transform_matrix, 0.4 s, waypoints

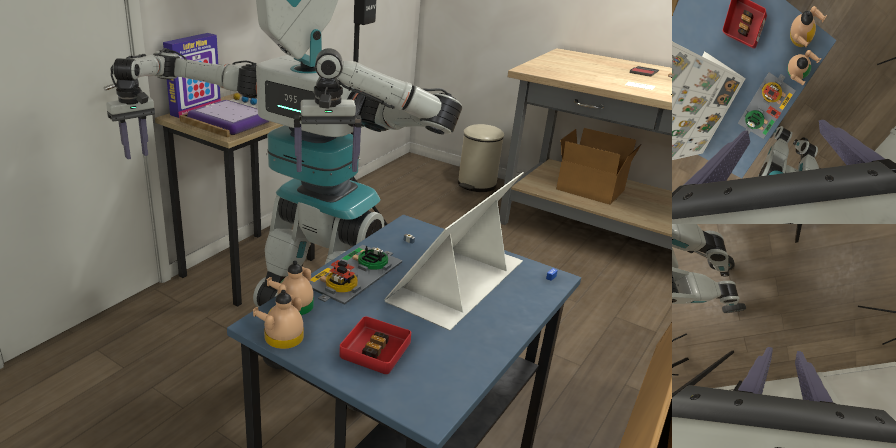R 409 -401 194, 0 0 -100, 94 -33 0, 43. L 359 289 318, 0 0 -100, 64 -77 0, 128. Base. Camera 1607 1203 979, -72 -51 -47, -59 81 2
right matrix: 0.335 0.942 0.003 0.409 0.942 -0.335 -0.002 -0.401 -0.001 0.003 -1.000 0.194; gripper: 0.043
left matrix: 0.767 0.642 0.003 0.359 0.642 -0.767 -0.001 0.289 0.002 0.002 -1.000 0.318; gripper: 0.128
base: 0.000 0.000 0.000

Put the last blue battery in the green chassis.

right matrix: 0.335 0.942 -0.001 0.410 0.942 -0.335 -0.001 -0.401 -0.001 0.000 -1.000 0.193
left matrix: 0.767 0.642 0.000 0.360 0.642 -0.767 -0.001 0.289 0.000 0.001 -1.000 0.317
base: 0.002 0.000 0.034
